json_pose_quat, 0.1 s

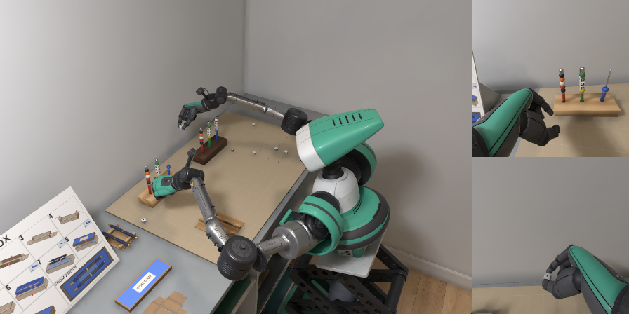R 802 -59 163, 19 61 -77, 95 -30 0, 2, tips 15 34 125, 16 59 126, 7 44 69, -10 41 60, -22 40 55. L 631 278 107, 27 -33 -91, -90 -43 -11, 11, tips 16 -28 124, 15 -65 126, 7 -43 74, -10 -40 66, -21 -39 60. Base. Camera -165 1137 1092, 41 -70 -58, -86 -51 1
{"right": {"position": [0.802, -0.059, 0.163], "rotation": [0.201, -0.757, -0.557, -0.275], "gripper": 0.002, "thumb": [0.015, 0.034, 0.125], "index": [0.016, 0.059, 0.126], "middle": [0.007, 0.044, 0.069], "ring": [-0.010, 0.041, 0.060], "little": [-0.022, 0.040, 0.055]}, "left": {"position": [0.631, 0.278, 0.107], "rotation": [0.066, 0.820, -0.529, 0.207], "gripper": 0.011, "thumb": [0.016, -0.028, 0.124], "index": [0.015, -0.065, 0.126], "middle": [0.007, -0.043, 0.074], "ring": [-0.010, -0.040, 0.066], "little": [-0.021, -0.039, 0.060]}, "base": [0.000, 0.000, 0.000]}

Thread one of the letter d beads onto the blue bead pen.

{"right": {"position": [0.793, -0.009, 0.167], "rotation": [0.213, -0.732, -0.590, -0.265], "gripper": 0.000, "thumb": [0.015, 0.039, 0.123], "index": [0.016, 0.055, 0.124], "middle": [0.007, 0.044, 0.068], "little": [-0.021, 0.040, 0.055]}, "left": {"position": [0.634, 0.297, 0.100], "rotation": [0.072, 0.782, -0.592, 0.182], "ring": [-0.010, -0.040, 0.065]}}
